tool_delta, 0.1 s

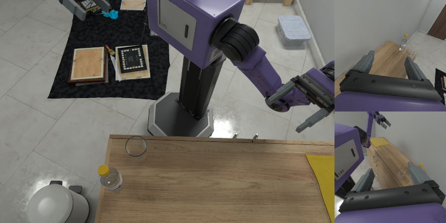R -216 445 601, 74 33 -58, -49 -34 -81, 94. L 306 477 265, -79 37 -49, -49 9 87, 85. Camera 860, 2 87 49, 100 -2 0

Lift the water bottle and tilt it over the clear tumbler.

R470528545490487511500 L528501531495488538495
